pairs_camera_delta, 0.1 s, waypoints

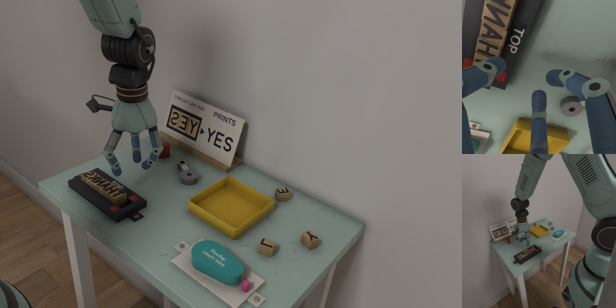R -199 15 883, -6 85 53, 70 -34 62, 40, tips 0 -49 146, 15 9 147, -15 9 147. Base. Camera 550, 7 -85 -52

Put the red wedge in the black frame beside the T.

position x=+40 y=-49 z=+87 rotation rx=-1.5 ry=+11.7 rz=+7.6 grip=-1 thumb thumb_x=+0 thumb_y=+0 thumb_z=+0 index index_x=+0 index_y=+0 index_z=+0 middle middle_x=-1 middle_y=+0 middle_z=+0 | base forward=-1 left=+0 turn_left=+0.0
